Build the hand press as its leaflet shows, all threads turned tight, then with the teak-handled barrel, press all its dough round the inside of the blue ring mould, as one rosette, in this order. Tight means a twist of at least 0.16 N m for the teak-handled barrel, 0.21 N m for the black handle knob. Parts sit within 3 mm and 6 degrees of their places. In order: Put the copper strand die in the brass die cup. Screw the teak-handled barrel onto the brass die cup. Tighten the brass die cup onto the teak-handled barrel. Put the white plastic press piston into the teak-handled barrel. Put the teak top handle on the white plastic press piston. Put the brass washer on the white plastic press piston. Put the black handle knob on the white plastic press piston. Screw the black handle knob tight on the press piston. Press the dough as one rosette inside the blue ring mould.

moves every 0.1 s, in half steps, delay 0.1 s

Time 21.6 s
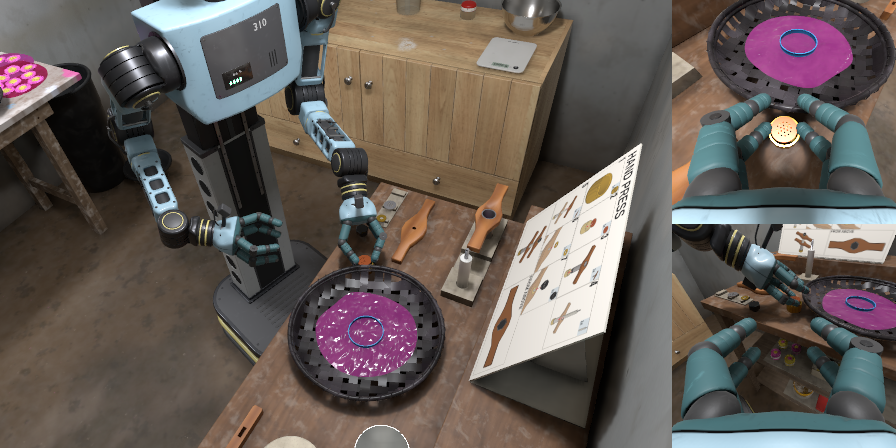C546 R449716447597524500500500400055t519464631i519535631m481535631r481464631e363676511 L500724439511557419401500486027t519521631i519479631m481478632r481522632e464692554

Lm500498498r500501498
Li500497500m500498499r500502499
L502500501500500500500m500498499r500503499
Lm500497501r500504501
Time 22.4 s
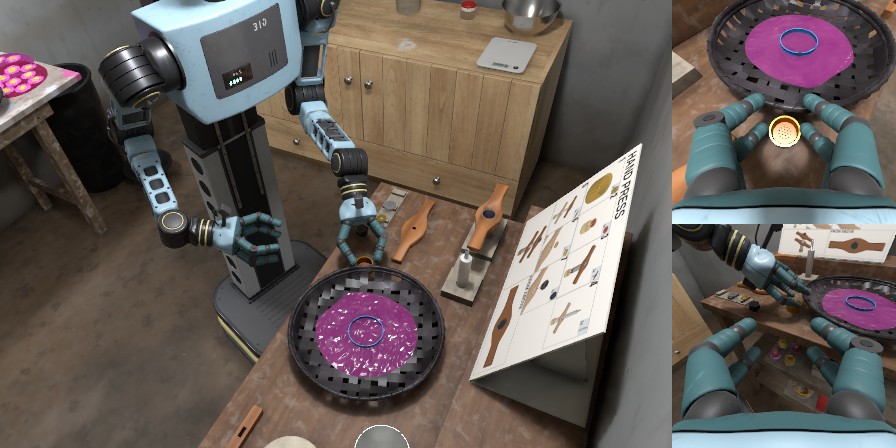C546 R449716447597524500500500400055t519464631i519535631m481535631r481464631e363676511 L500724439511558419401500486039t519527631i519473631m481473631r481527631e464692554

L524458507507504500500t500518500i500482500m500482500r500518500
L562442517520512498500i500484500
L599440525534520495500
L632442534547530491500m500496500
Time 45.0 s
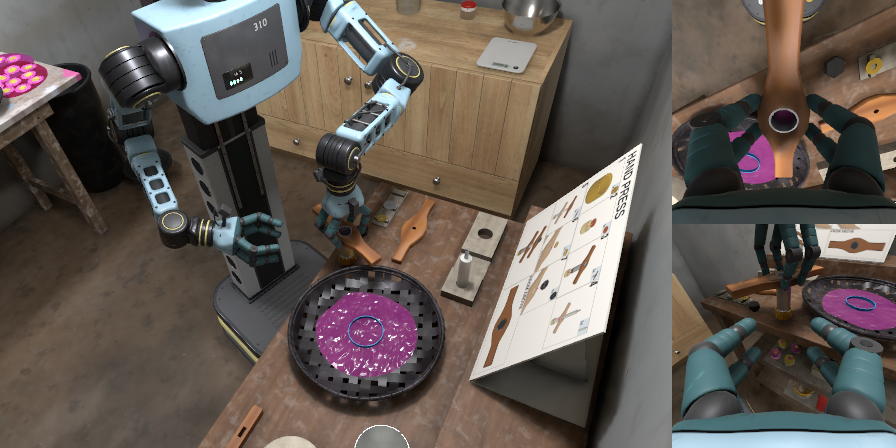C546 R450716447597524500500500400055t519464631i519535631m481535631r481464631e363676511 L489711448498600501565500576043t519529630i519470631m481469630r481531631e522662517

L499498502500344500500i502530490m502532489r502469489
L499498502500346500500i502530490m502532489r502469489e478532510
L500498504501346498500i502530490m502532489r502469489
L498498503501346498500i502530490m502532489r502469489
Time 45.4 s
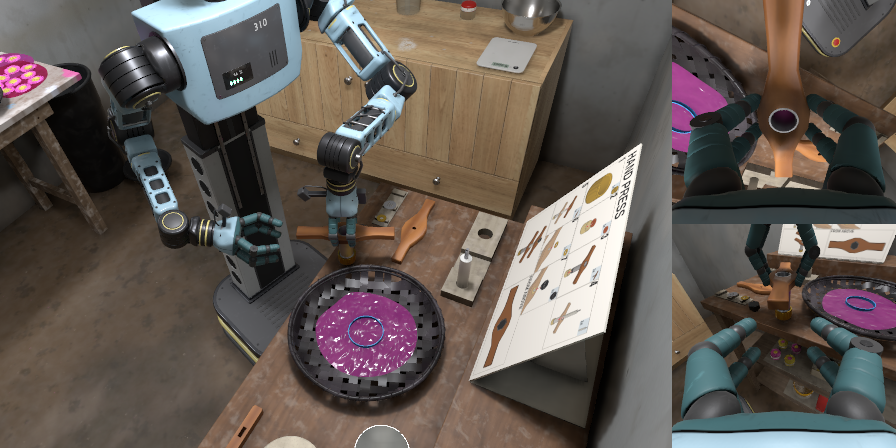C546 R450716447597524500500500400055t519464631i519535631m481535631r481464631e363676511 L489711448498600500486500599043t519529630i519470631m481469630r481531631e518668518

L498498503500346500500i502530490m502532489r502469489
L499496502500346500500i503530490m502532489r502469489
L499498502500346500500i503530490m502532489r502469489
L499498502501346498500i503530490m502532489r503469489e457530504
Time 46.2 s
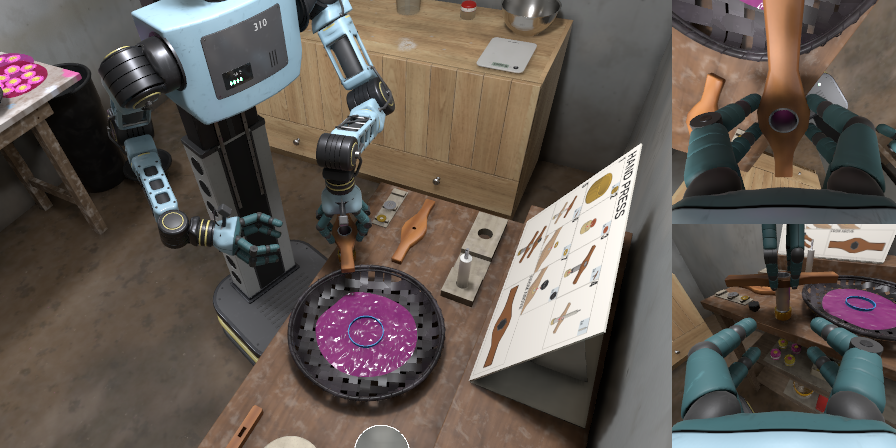C546 R450716447597524500500500400055t519464631i519535631m481535631r481464631e363676511 L489712447500600499406500466043t519529630i519470631m481469630r481531631e504678520

L498508503500426500500i503530489m503532489r503469489
L498512503498464499500i503530490m503532489r503469489
L498512503499510497500i503530490m503532489r503469489e510498504
L501510503500552500500i503530490m503532489r503469489
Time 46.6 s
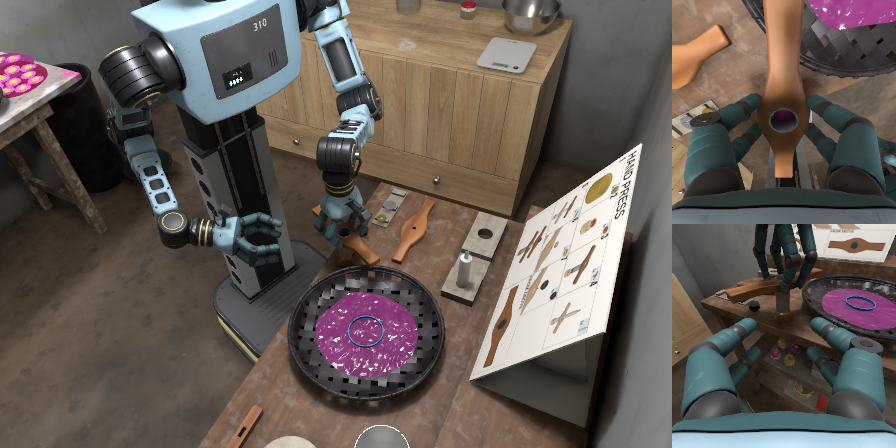C546 R449716447597524500500500400055t519464631i519535631m481535631r481464631e363676511 L489713447500600498421499439043t519529630i519470631m481469630r481531631e501680521

L501510503500592500500i503530489m503532489r503469489
L501510503500620500500i503530490m503532489r503469489
L502510504500638500500i503530490m503532489r503469489
L502510504500646500500i503530490m503532489r503469489
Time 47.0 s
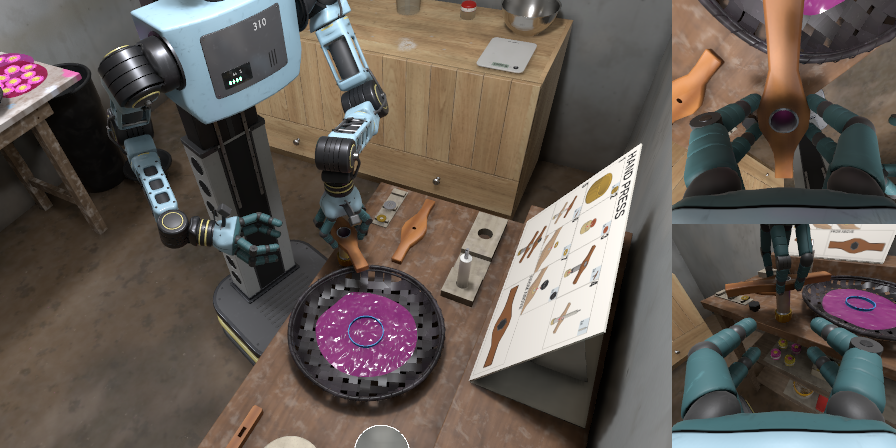C546 R449716447597524500500500400055t519464631i519535631m481535631r481464631e363676511 L489713447500600498402500482043t519529630i519470631m481469630r481531631e507677520

L502510504500650500500i503530489m503532489r503469489
L504510505500652500500i503530490m503532489r503469489e548466499
L504510505502652501500i503530490m503532489r503469489e547464496
L504510505502652501500i503530490m503532489r503469489e543464496
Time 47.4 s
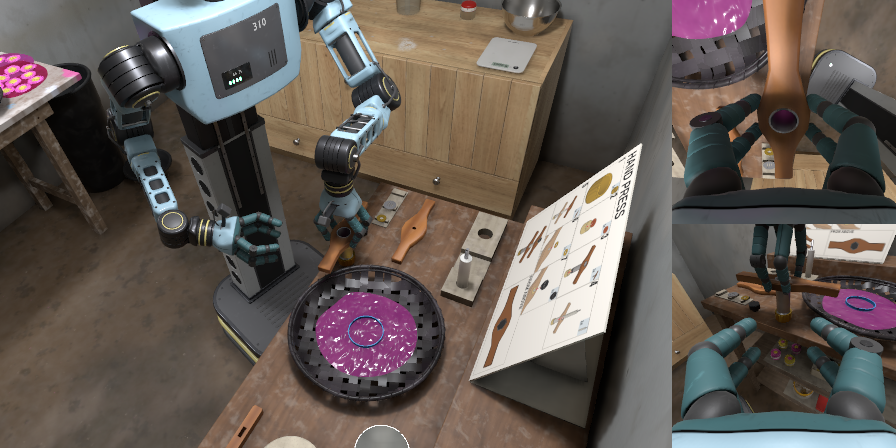C546 R449716447597524500500500400055t519464631i519535631m481535631r481464631e363676511 L489713448499600498419500558043t519529630i519470631m481469630r481531631e514672519

L505510503502650501500i503530489m503532489r503469489e536466494
L505508503499650502500i503530489m503532489r503469489e532466494
L505508503499650502500i503530490m503532489r503469489e529466494
L505510503500652500500i503530490m503532489r503469489
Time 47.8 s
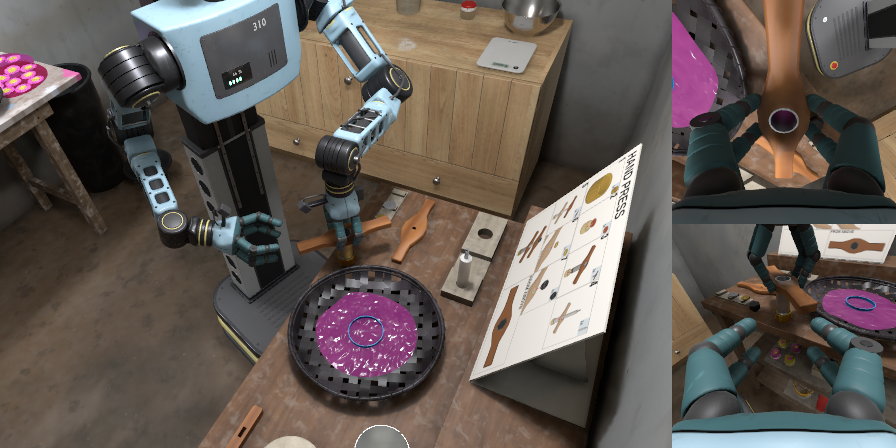C546 R449716447597524500500500400055t519464631i519535631m481535631r481464631e363676511 L489713448498600500497500600043t519529630i519470631m481469630r481531631e519666518

L506510501500652500500i503530490m503532489r503469489
L506508501500652500500i503530490m503532489r503469489
L506508501502650501500i503530490m503532489r503469489
L504510500502650501500i503530490m503532489r503469489
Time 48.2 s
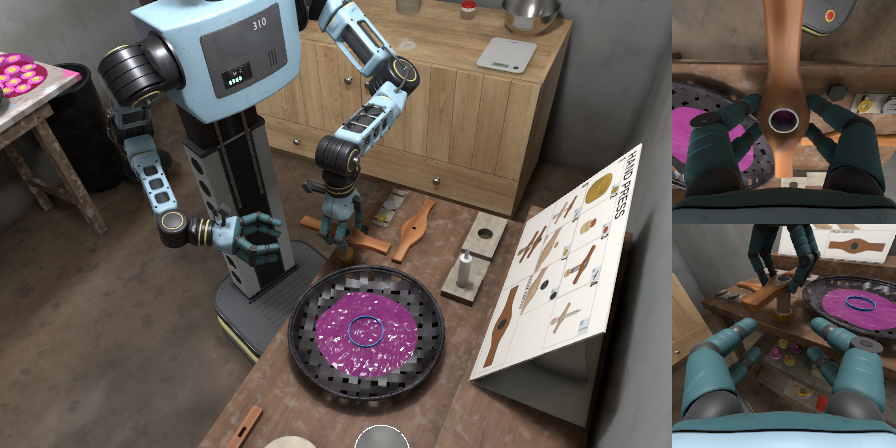C546 R449716447597524500500500400055t519464631i519535631m481535631r481464631e363676511 L489713448499600501564500577043t519529630i519470631m481469630r481531631e522661516

L504510500500650500500i503530490m503532489r503469489
L504510500500652500500i503530490m503532489r503469489
L504508500500652500500i503530490m503532489r503469489
L504508500500652500500i503530490m503532489r503469489
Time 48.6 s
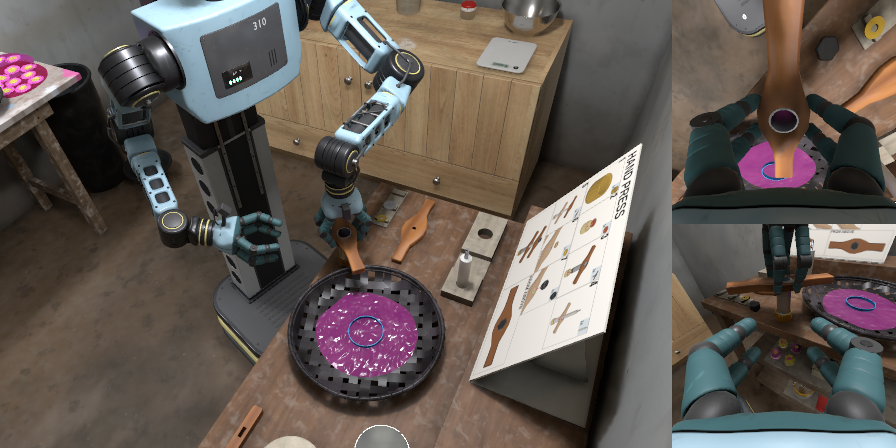C546 R449716448597524500500500400055t519464631i519535631m481535631r481464631e363675511 L489713448500600502600500507043t519529630i519470631m481469630r481531631e524657515

L503508499500650500500i503530490m503532489r503469489
L503508499500650500500i503530490m503532489r503469489
L503508499500650500500i503530490m503532489r503469489e510472492
L500508500500652500500i503530490m503532489r503469489e511472493
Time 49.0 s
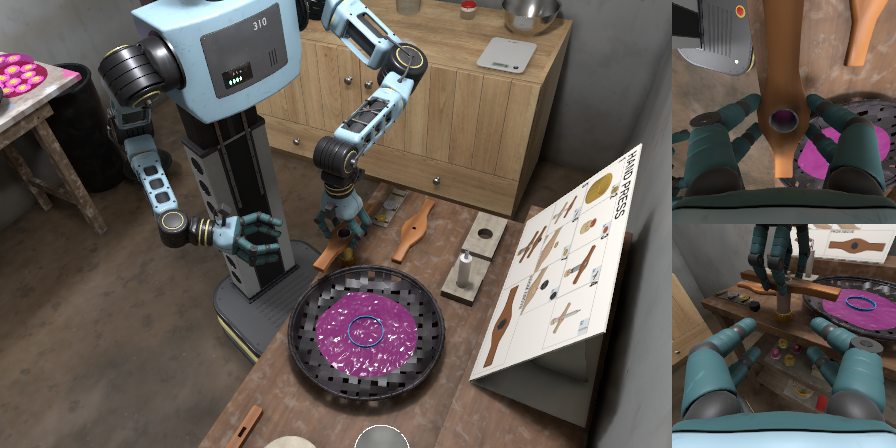C546 R449716447597524500500500400055t519464631i519535631m481535631r481464631e363675511 L489713448501600501573500432043t519529630i519470631m481469630r481531631e526653514

L500508500500652500500i503530490m503532489r503469489e510474495
L500508500500648500500i503530490m503532489r503469489e509476496
R500500500 L499508502500632500500i503530490m503532489r503469489
L499508502500610500500i503531489m503532489r503469489
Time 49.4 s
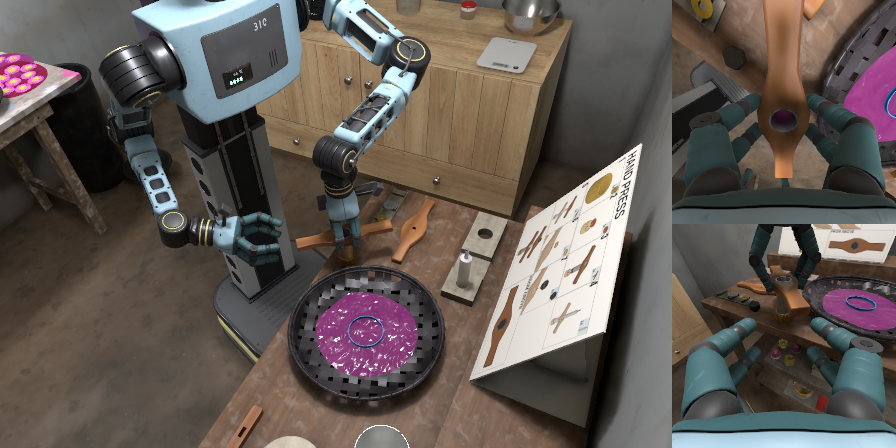C546 R450716447597524500500500400055t519464631i519535631m481535631r481464631e363676511 L489713448502600500502500400043t519529630i519470631m481469630r481531631e527648513

L499508502500576500500i503530490m503532489r503469489
Li503530490m503532489r503469489
Li503530490m503532489r503469489
Li503530490m503532489r503469489
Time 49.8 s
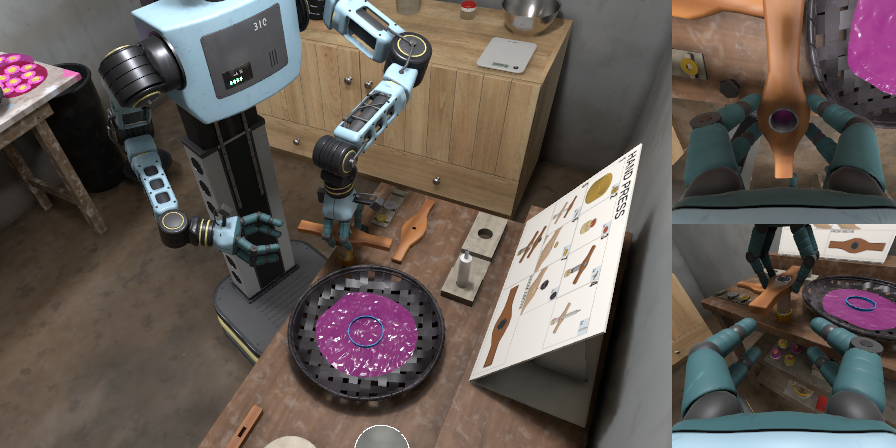C546 R450716447597524500500500400055t519464631i519535631m481535631r481464631e363676511 L489713447501600499463500407043t519529630i519470631m481469630r481531631e528647512

Li503530490m503532489r503469489
Li503530490m503532489r503469489
Li503530490m503532489r503469489
L499498502i503530490m503532489r503469489
L499490502500496500500i503530490m503532489r503469489
L501486503500474500500i503530490m503532489r503469489
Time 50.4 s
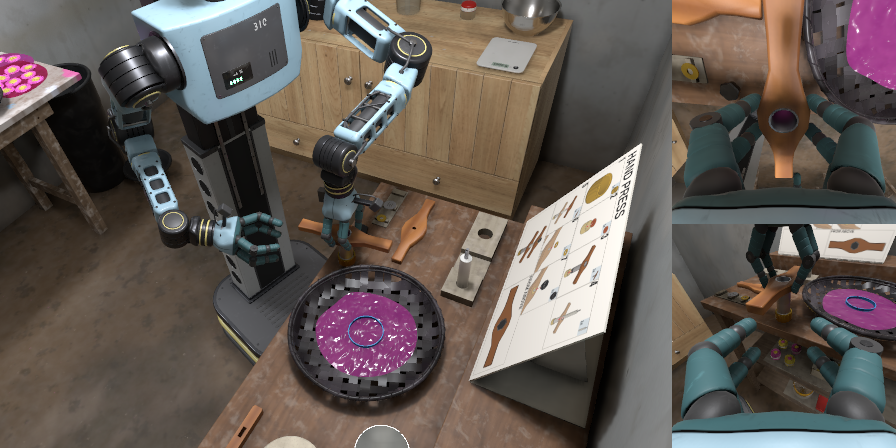C546 R450716447597524500500500400055t519464631i519535631m481535631r481464631e363676511 L489713447501600499462500408043t519529630i519470631m481469630r481531631e528647512

L501484503500444500500i503530490m503532489r503469489
L500488504500410500500i503530490m503532489r503469489
L500492504500382500500i503530490m503532489r503469489
L501496503500364500500i503530490m503532489r503469489
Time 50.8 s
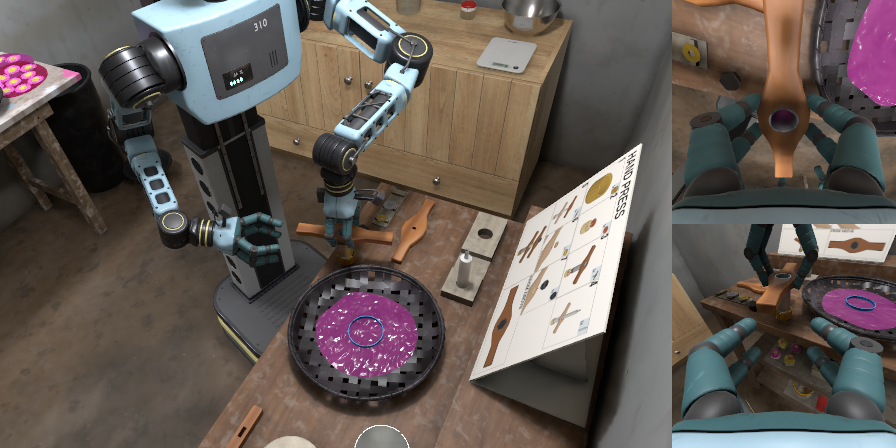C546 R450716447597524500500500400055t519464631i519535631m481535631r481464631e363676511 L489712448501600500493500400043t519529630i519470631m481469630r481531631e528648513

L499498502501356498500i503530490m503532489r503469489
L499498502501352498500i503530490m503532489r503469489e492518502
L499498502500352500500i503530490m503532489r503469489
L501496503500352500500i503530490m503532489r503469489
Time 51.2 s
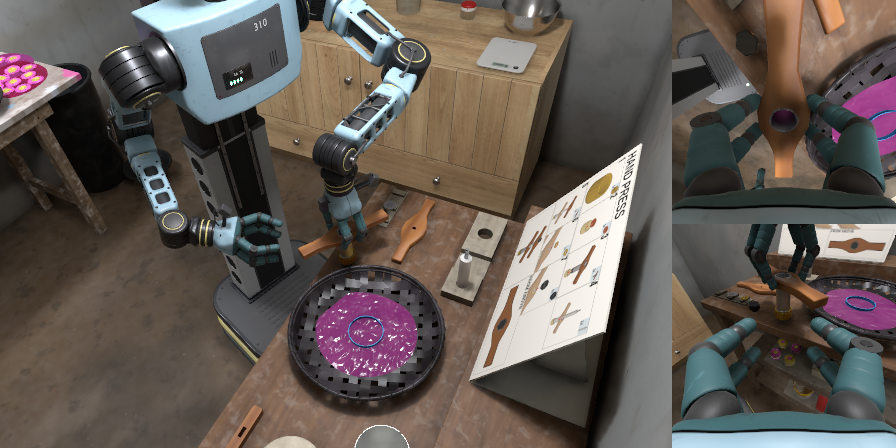C546 R450716447597524500500500400055t519464631i519535631m481535631r481464631e363676511 L490711448501600501573500431043t519529630i519470631m481469630r481531631e526652513

L500498504500352500500i503530490m503532489r503469489
L501498503500352500500i503530490m503532489r503469489
L498498503502352501500i503530490m503532489r503469489
L499498502500352500500i503530490m503532489r503469489
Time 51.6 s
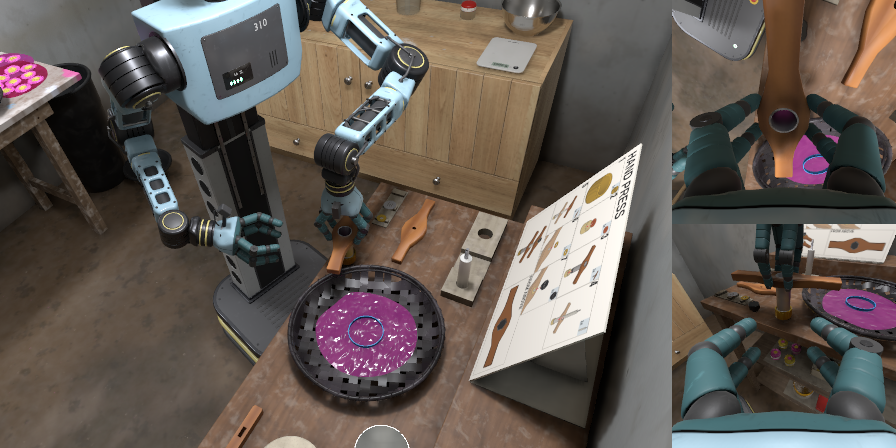C546 R450716447597524500500500400055t519464631i519535631m481535631r481464631e363676511 L490711448500600502600500496043t519529630i519470631m481469630r481531631e525656515

L499498502500352500500i503530490m503532489r503469489
L499498502500352500500i503530490m503532489r503469489e489526510
L498498503500352500500i503530490m503532489r503469489
L498498503500352500500i503530490m503532489r503469489
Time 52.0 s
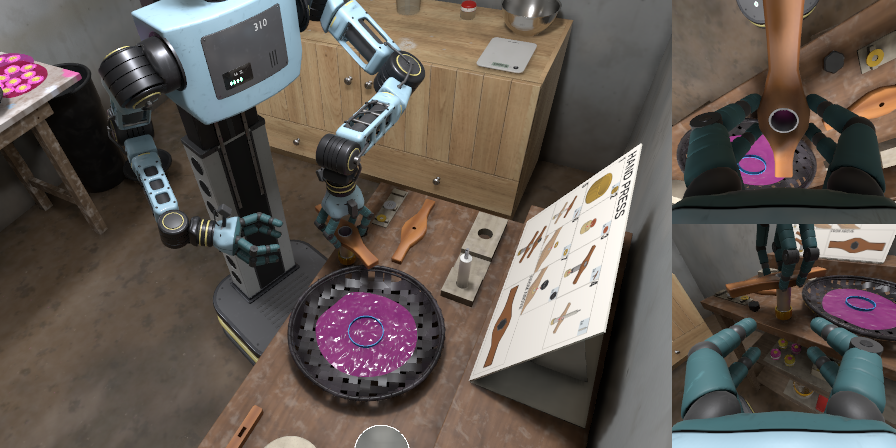C546 R450716447597524500500500400055t519464631i519535631m481535631r481464631e363676511 L489712448498600501572500570043t519529630i519470631m481469630r481531631e523661516

L500498504500352500500i503530490m503532489r503469489
L498498503500352500500i503530490m503532489r503469489
L499496502500352500500i503530490m503532489r503469489
L499496502500350500500i503530490m503532489r503469489
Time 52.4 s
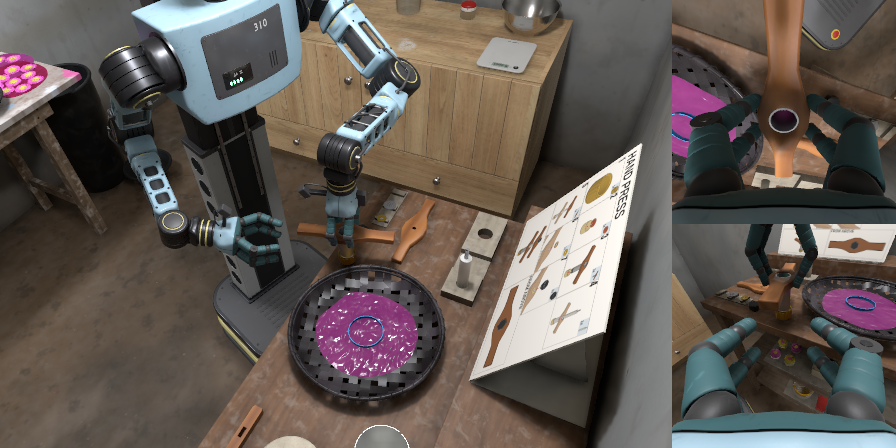C546 R450716447597524500500500400055t519464631i519535631m481535631r481464631e363676511 L489712448498600500489500599043t519529630i519470631m481469630r481531631e520666518

L499496502500350500500i503530490m503532489r503469489e474530508
L499498502500352500500i503530490m503532489r503469489
L499498502500352500500i503530490m503532489r503469489
L498498503500352500500i503530490m503532489r503469489
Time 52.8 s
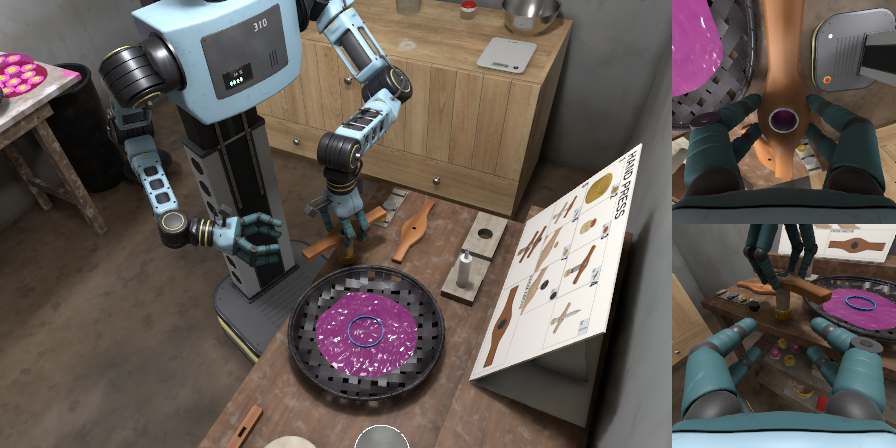C546 R450716447597524500500500400055t519464631i519535631m481535631r481464631e363676511 L489712448498600499426500567043t519529630i519470631m481469630r481531631e515671519

L498498503501352498500i503530490m503532489r503469489
L498500503501352498500i503530490m503532489r503469489
L499502502500354500500i503530490m503532489r503469489e454528502
L499504502500370500500i503530490m503532489r503469489
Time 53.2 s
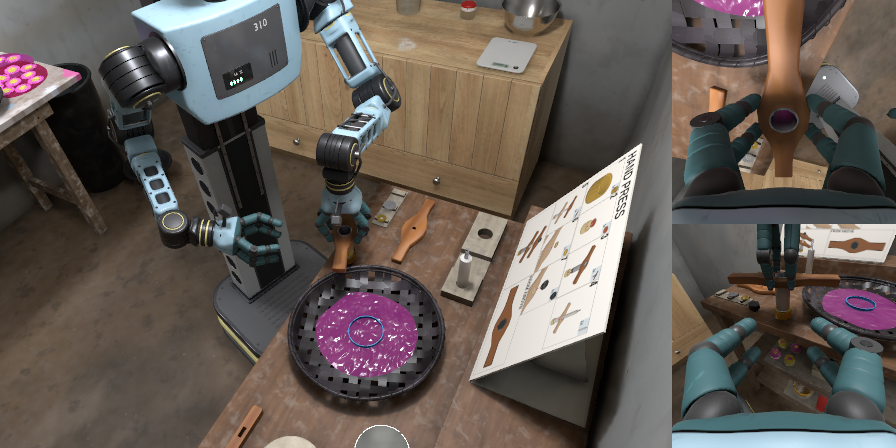C546 R450716447597524500500500400055t519464631i519535631m481535631r481464631e363676511 L489712448500600498400500492043t519529630i519470631m481469630r481531631e508677520

L499506502500392500500i503530490m503532489r503469489
L499508502501428498500i503530490m503532489r503469489
L499512502500466500500i503530490m503532489r503469489
L499510502500510500500i503530490m503532489r503469489
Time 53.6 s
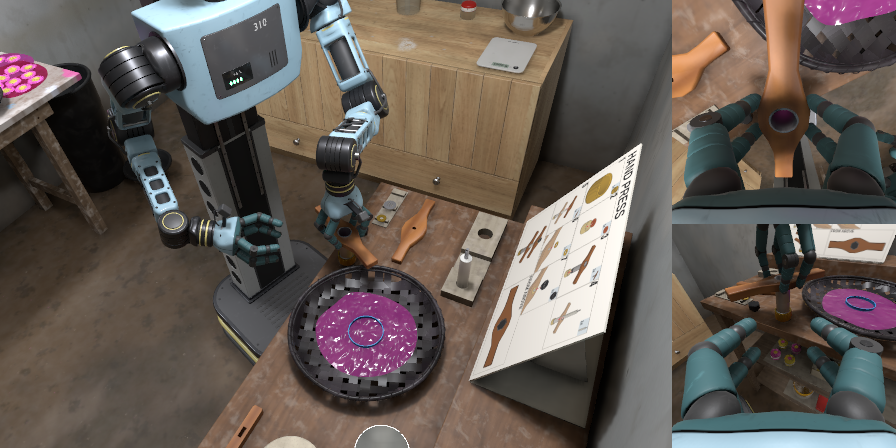C546 R450716447597524500500500400055t519464631i519535631m481535631r481464631e363676511 L489713447501600499420500441043t519529630i519470631m481469630r481531631e503679521

L500508504500550500500i503530490m503532489r503469489
L500508504500590500500i503530490m503532489r503469489e536484503
L500508504500618500500i503530490m503532489r503469489e546478502
L500508504500636500500i503530490m503532489r503469489e549474500
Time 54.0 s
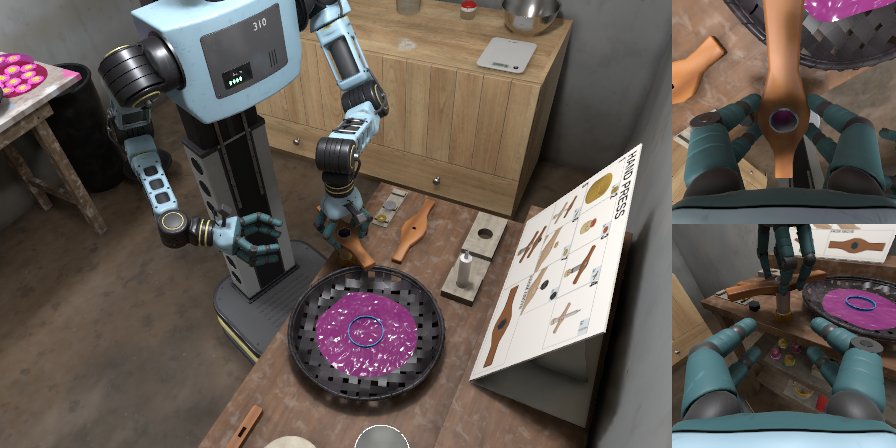C546 R449716447597524500500500400055t519464631i519535631m481535631r481464631e363676511 L489713447500600498407500464043t519529630i519470631m481469630r481531631e507677520

L501508505500642500500i503530490m503532489r503469489e547472500
L501508505500646500500i503530490m503532489r503469489e545470499
L502508504500640500500i503530490m503532489r503469489e540470499
Re478496486 L502508504502604501500i503530490m503532489r503469489
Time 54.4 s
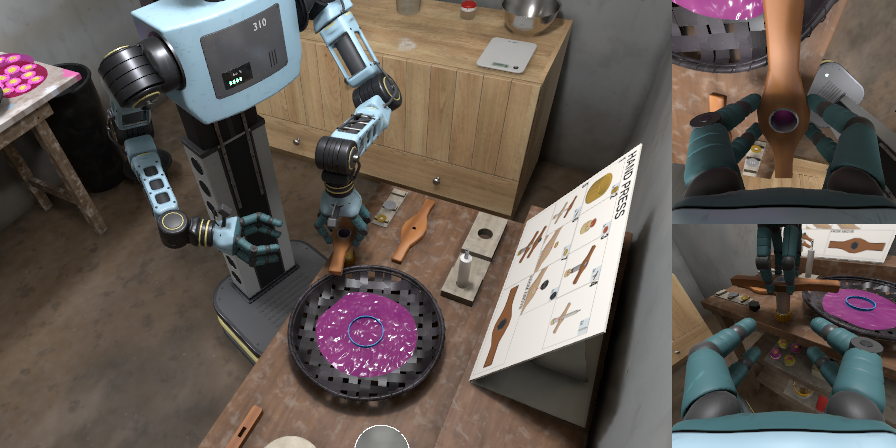C546 R449716447597524500500500400055t519464631i519535631m481535631r481464631e363676511 L489713448500600498408500539043t519529630i519470631m481469630r481531631e514672520

Re453490469 Li503530490m503532489r503469489
Re437486454 Li503530490m503532489r503469489
R504502500e440486449 L502508504500518500500i503530490m503532489r503468489
R531510503500504496500e475504464 L504508505499550502500i503530490m503532489r503468489
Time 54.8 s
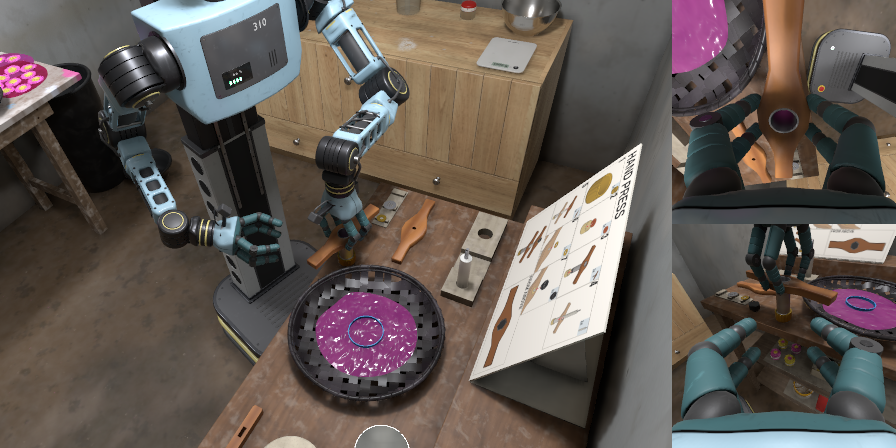C546 R450716447597524500500500400055t519464631i519535631m481535631r481464631e355674505 L489713448499600499426500568043t519529630i519470631m481469630r481531631e516670519

R562522505500510488500e523524486 L504508505499590502500i503530490m503532489r503469489
R597546514498520480500e579544516 L504508505500622500500i503530490m503532489r503469489
R620564522498526473500e617550531 L505508503500638500500i503530490m503532489r503469489
R622560523498526473500e623546528 L505508503500644500500i504530490m503532489r503468489
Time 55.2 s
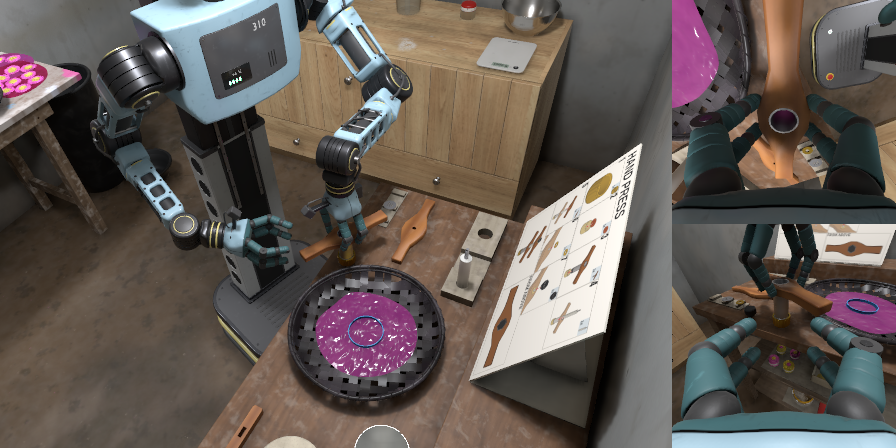C546 R459720448598517494494500400055t519464631i519535631m481535631r481464631e364679505 L489713448498600499464500593043t519529630i519470631m481469630r481531631e519667518

R614544520499520478500i500500501e602538509 L501508503501644503500i504531489m503532489r503468489
R599526507e568530485 L501508503502630501500i504531490m503532489r504469489
R584512497e549526474 L501508503502608501500i504531490m503532489r504469489
R576504490e541524471 L499508502502574501500i504531490m504532489r504469489
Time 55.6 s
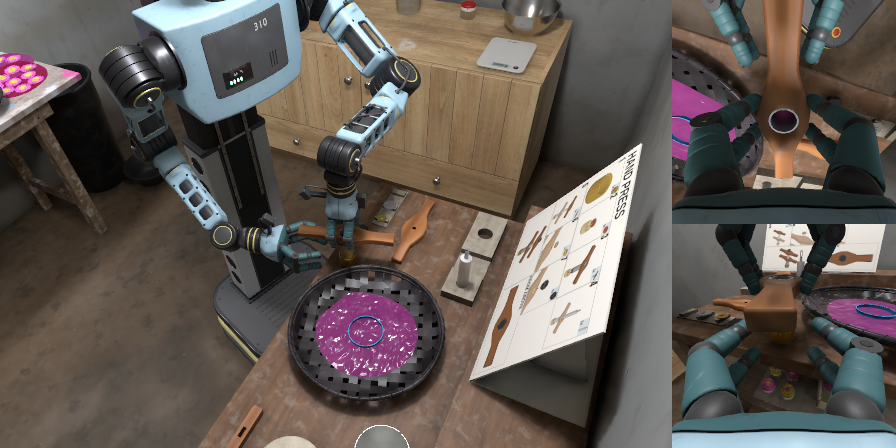C546 R477727450598505483483500401056t519464631i519536631m481535631r481464631e378685505 L490713448498600500536500593043t519529630i519470631m481469630r481531630e522662517

R569500491e539520475 Li504531490m504532489r504468489
R549500492e528514482 Li504531490m504532489r504468489
Re516508489 Li504531490m504532489r504468489
L500508504500504500500i504531490m504532489r504469489
